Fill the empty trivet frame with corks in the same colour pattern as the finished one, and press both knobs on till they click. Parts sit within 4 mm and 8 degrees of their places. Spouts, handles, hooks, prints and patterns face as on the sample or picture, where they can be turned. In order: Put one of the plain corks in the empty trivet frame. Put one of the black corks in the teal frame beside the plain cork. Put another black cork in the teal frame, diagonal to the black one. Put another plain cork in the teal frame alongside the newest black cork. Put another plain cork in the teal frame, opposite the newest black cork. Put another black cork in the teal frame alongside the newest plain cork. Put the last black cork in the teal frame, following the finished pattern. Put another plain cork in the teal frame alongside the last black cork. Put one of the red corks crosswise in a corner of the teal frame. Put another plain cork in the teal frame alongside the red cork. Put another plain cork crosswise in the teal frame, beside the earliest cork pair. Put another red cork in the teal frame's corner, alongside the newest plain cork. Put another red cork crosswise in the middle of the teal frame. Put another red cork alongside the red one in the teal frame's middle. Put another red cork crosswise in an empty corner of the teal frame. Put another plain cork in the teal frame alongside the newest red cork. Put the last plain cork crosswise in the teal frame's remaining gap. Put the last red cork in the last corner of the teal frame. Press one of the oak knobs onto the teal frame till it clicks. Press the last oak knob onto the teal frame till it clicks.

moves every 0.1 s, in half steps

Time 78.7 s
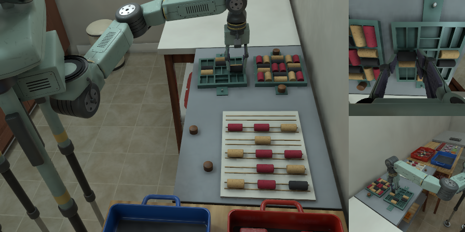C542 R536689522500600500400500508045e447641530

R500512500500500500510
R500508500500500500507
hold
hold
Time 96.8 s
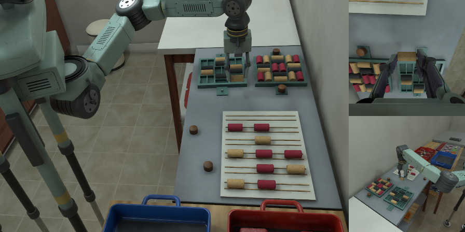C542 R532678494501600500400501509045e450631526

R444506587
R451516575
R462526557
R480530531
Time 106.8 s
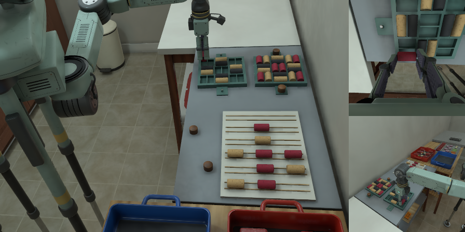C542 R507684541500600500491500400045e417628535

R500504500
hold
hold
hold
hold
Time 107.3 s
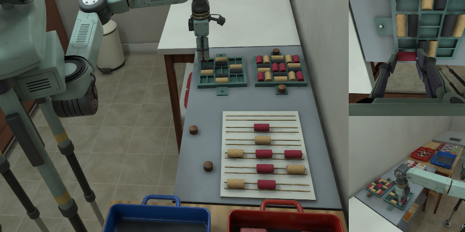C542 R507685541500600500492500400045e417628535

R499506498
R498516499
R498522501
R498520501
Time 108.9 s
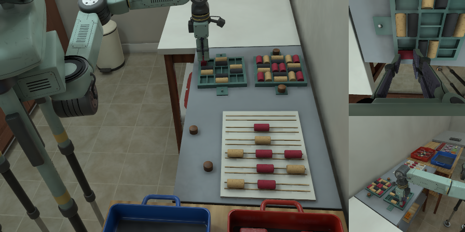C542 R507687541501600501492501400029e417629535

R499508498504500501500
R500508500
R498514501
R500518500
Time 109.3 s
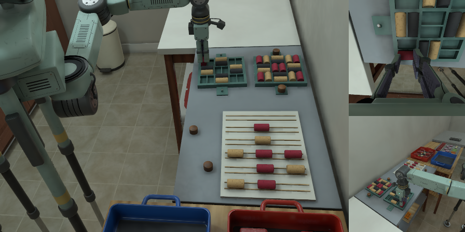C542 R507689541500600503492503400029e417629535

R500524500
R500524500
R500520500
hold
hold
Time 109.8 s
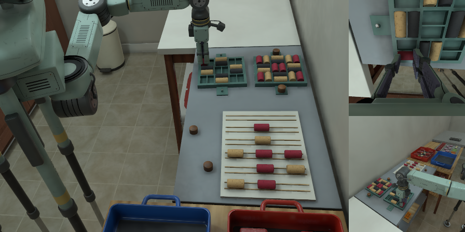C542 R507691541501600503492503400029e416630535

R500496500500504500500
R501476496500508500525
R508458477500518500500
R514452454500526500500
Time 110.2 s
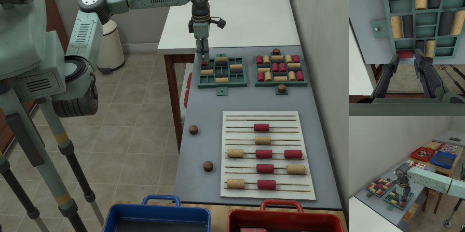C542 R508685538501600502483502402040e417628535

R525466428500534500500
R532484411498538501500
R533496401499540502500
R533500399500540500500
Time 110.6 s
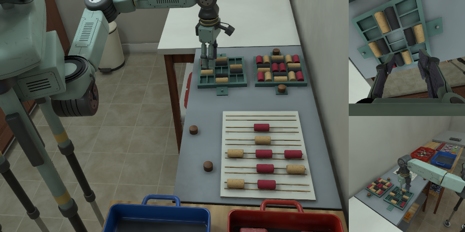C542 R514682519501600502456502410054e424626533

R533500399500540500500
R534500396498540501500
R535500398498540501500
R535500398498540501500
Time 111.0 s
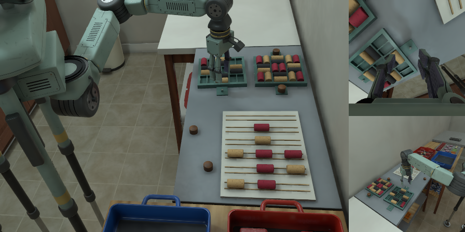C542 R522681497501600501432502427054e435626530

R535500398500540500500
R534502396500540500500
R533502399498540501500
R533500399498542501500
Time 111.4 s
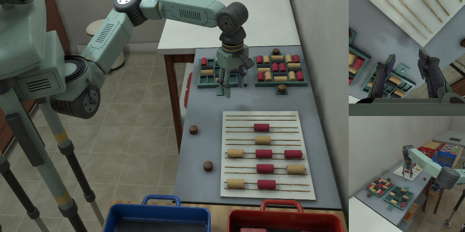C542 R529682476500600501414501450054e450626524

R533500399500540500500
R535500398500540500500
R535500398498540501500
R533502401498540501500
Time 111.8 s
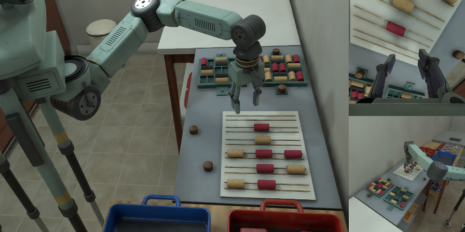C542 R536682454500600501403500477054e466627514

R533502399499540498500
R533502401499538498500
R529504412500534500500
R522510433500528500500
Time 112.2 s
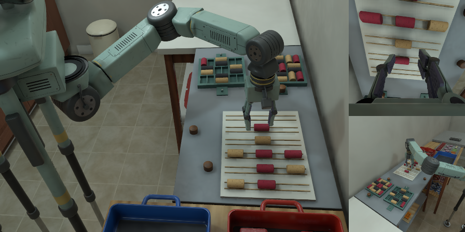C542 R542682435500600501400500504054e479629500

R515516458499520498500
R508518477498512499500
R502516493
R500508500500502500500
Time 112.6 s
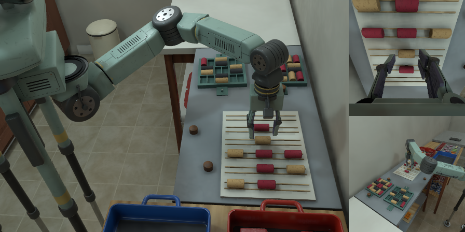C542 R544686430500600500401500511054e482632496

R501504502
hold
hold
hold
R501508502
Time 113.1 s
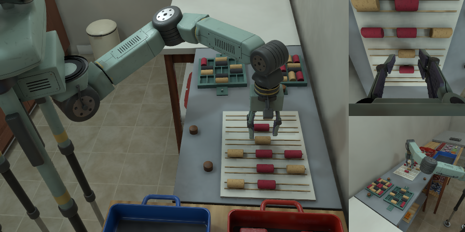C542 R544686430500600500401500512054e482632496

R501516502
R501522502
R501520502
R500514500
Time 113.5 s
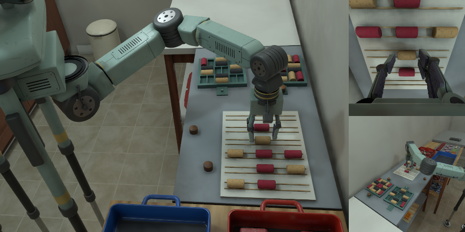C542 R544690431500600501401500512054e483633497

R500510500
hold
hold
R500500500500500500487
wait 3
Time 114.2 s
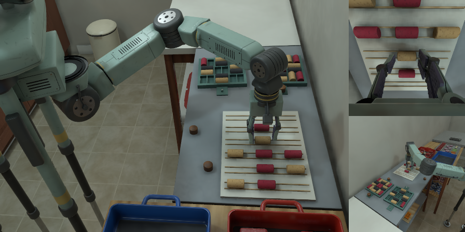C542 R544691431500600500401500512054e483634497

hold
hold
hold
hold
R500498500
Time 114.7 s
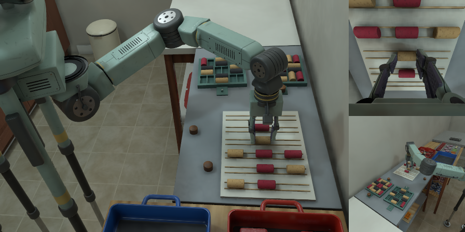C542 R544691431500600500401500512045e483634497

R500486500500496500495
R499468502500492500500
R496450516500484500500
R491442534500474500500
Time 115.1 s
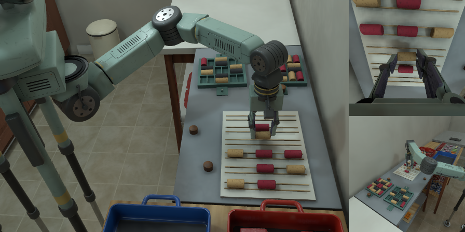C542 R544685432500600501400500506045e481631497

R483452563500466500500
R476470588500462500500
R472488602500460500500
R472498602500460500500
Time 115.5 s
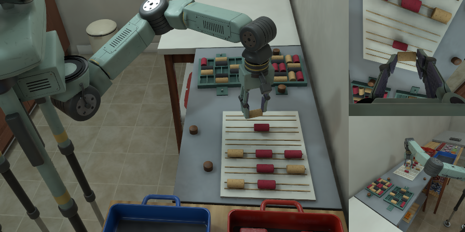C542 R539678449501600500402501479045e471626508

R472500604500460500500
R472500604501460502500
R471500607501460502500
R470500605501460502500
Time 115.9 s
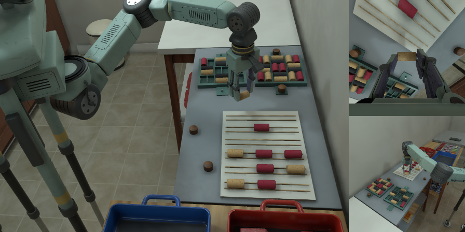C542 R533678471501600500413501451045e457625519

R470500603500460500500
R472500604500460500500
R472500604500460500500
R473500606501458502500
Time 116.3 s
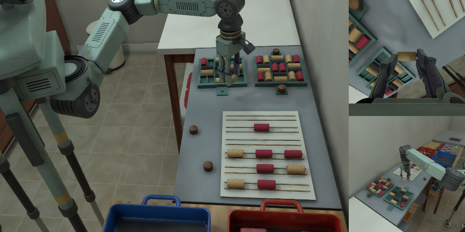C542 R527678493501600500430500428045e443625527

R472500604501460502500
R472498602502460499500e448492515
R472500604502460499500e450492513
R470500605500460500500
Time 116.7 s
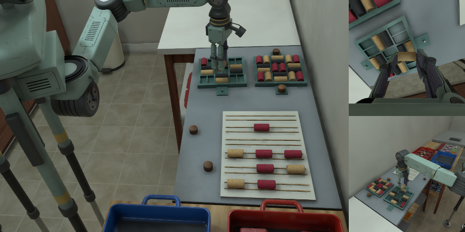C542 R521678515500600500455500411045e432624531

R470502605500460500500
R473506602502460499500
R477514586502466499500
R482524568500472500500
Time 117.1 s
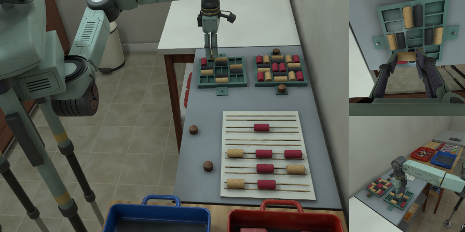C542 R515679536500600500481500402045e425625533

R490528538500480500500
R496526516502488499500
R499520502
R500510500500498500500
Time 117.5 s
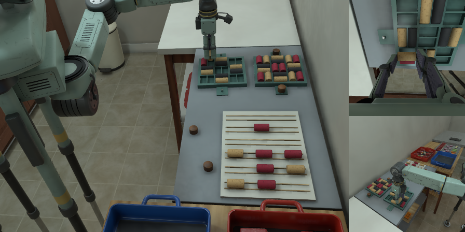C542 R514684541501600501491501400045e423628534

R500504500
hold
hold
R499508498
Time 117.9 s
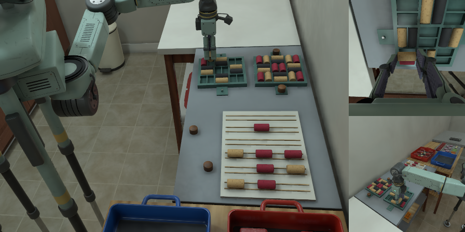C542 R514685541501600500492500400045e423628534

R499516498
R498522499
R498522499
R500518500
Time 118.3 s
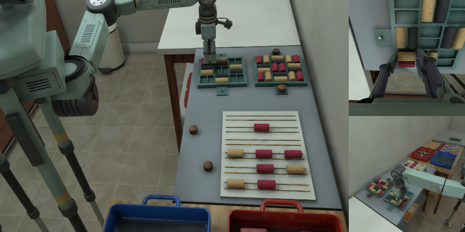C542 R513689540501600500492500400045e423630535

R500512500500500500510
R500508500500500500507
hold
hold
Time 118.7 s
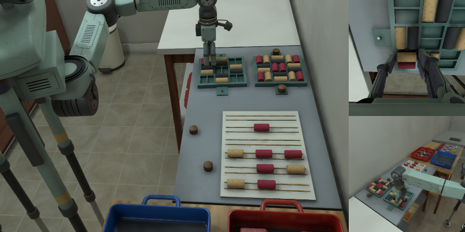C542 R513691540500600500492500400052e423630535

R500496500
R502486499
R502476499500500500477
R502480499
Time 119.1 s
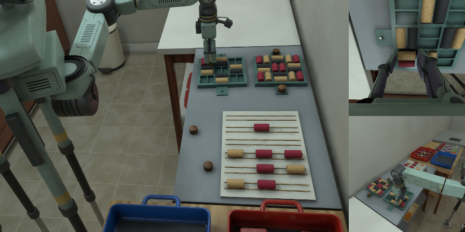C542 R514688540501600500492500400045e423629534

R500490500
R500500500502500501500
R500504500504500501500
R499506498
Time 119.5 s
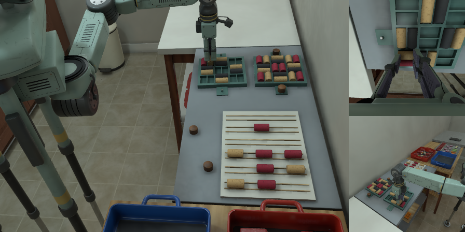C542 R514688540500600502492502400029e423628534

R498508501502500499500
R498514501
R500518500
R500524500
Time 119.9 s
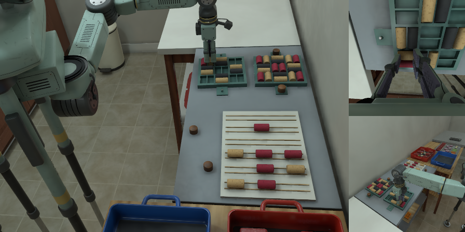C542 R514690540501600503492503400029e423629534

R500526500
R500520500
hold
hold
R500498500498504501500
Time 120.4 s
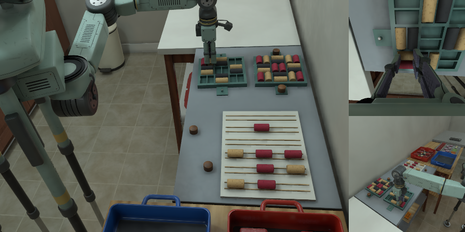C542 R514690540501600503492503400029e423630535

R501478496500508500525
R501458477500516500500
R504448449500526500500
R506466419501534502500
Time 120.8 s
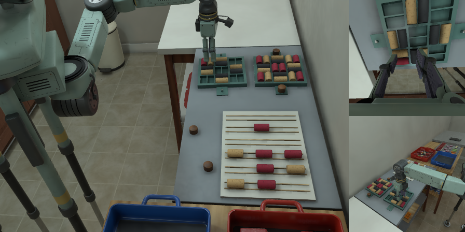C542 R514682533501600502477502403049e423627533

R508486400501538502500
R510496391500540500500
R507498390498540501500
R507500390498540501500e536526502
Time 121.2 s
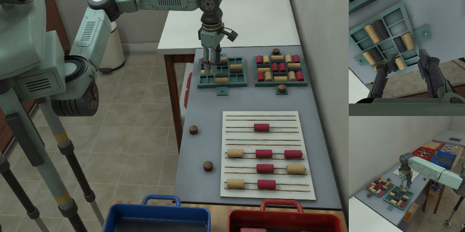C542 R516681510501600502450503413054e427624532

R509502387498542501500e546532501
R509502389498542501500
R509500389499540502500
R507500390498538501500
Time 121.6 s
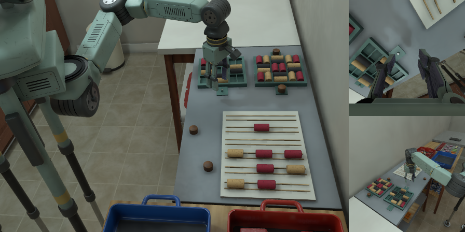C542 R518682487501600502427502432054e437628531

R509500387498540501500
R508500391498540501500
R509500389500540500500
R507502390500540500500
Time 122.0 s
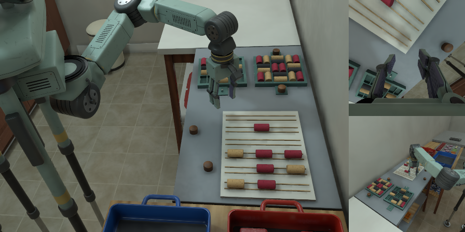C542 R519682463501600501410502456054e450627524

R507502390498540501500
R507500390498540501500
R510500391498540501500
R509500387500540500500
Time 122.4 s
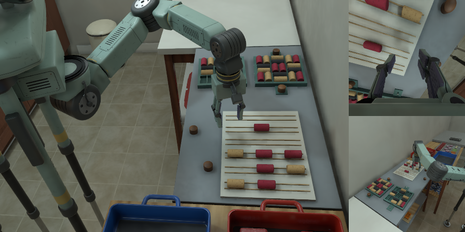C542 R521682440501600501401501485054e465627514

R508502391500540500500
R506506407500534500500
R505510426498528501500
R503516453498518501500
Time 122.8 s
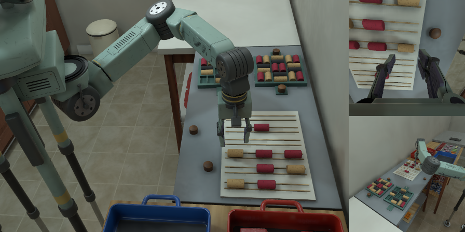C542 R522683421500600501400500508054e478628501

R502518479498512501500
R500516494
R501510498
hold
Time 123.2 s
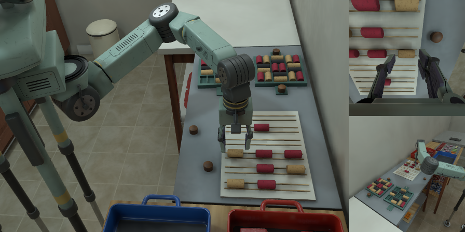C542 R522686419500600500401500512054e480630499

R500500500
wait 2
R501508502
R501516504
R501520504
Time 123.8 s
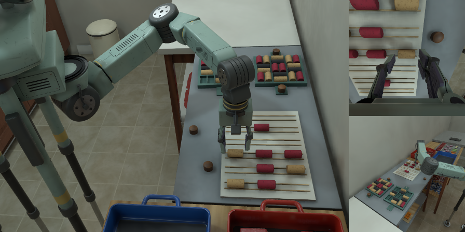C542 R522688420500600500401500512054e480631499

R501520502
R500516500
R500510500
hold
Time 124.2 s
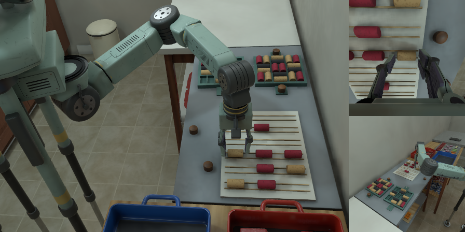C542 R523691420500600500401500512054e480632500

hold
R500500500500500500487
hold
hold
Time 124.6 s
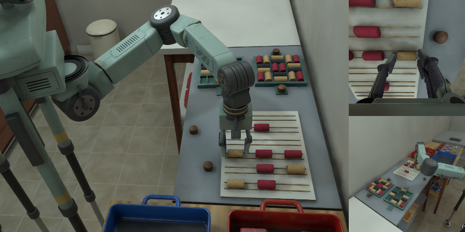C542 R523691420500600500401500512047e480632500

hold
R500498500
R500486500500498500500
R501468504500494500495
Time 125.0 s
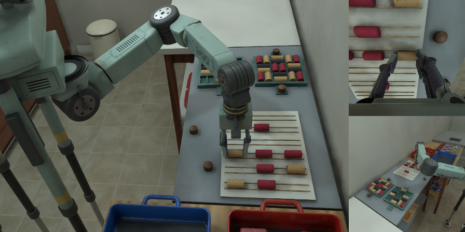C542 R523690420500600500401500511045e480632500

R501448518500484500500
R503440539500474500500
R508452569500466500500
R511472595500462500500
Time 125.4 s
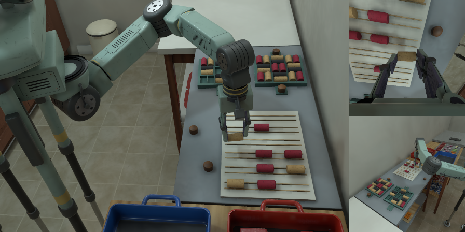C542 R523680425500600500400500498045e475626504

R512488611500458500500
R511498616502458499500
R510500614502460499500
R510500614502460499500
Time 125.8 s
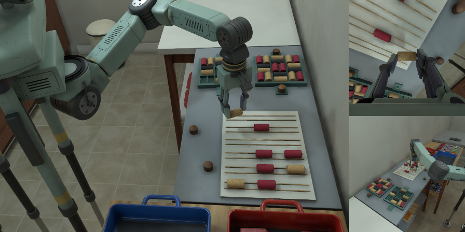C542 R525678448501600500405501468045e462626516

R512500613500460500500
R512500611501460502500
R512500611501460502500
R510500614502460499500
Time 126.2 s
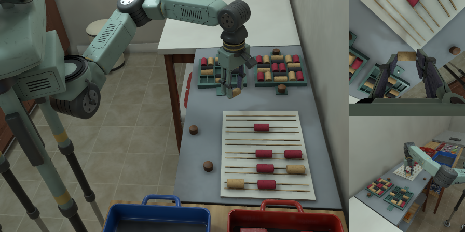C542 R528678475500600500421500439045e452626523

R510500614502460499500
R513500615502458499500
R512500611500460500500
R511500609502460499500
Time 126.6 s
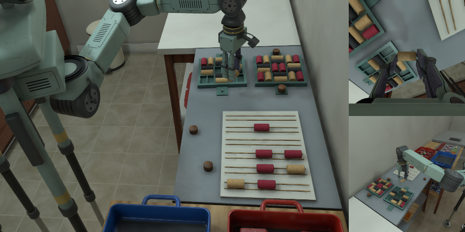C542 R531678499500600500442500418045e445627527

R512500611502460499500
R512500613502460499500
R512502611500460500500
R511504609501460498500
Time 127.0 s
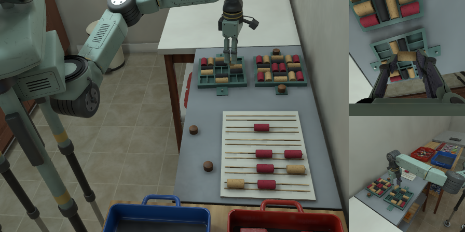C542 R533678520500600500465500406045e444628528

R509514595502466499500
R509522572502472499500
R506530542502480499500
R504528515502490499500
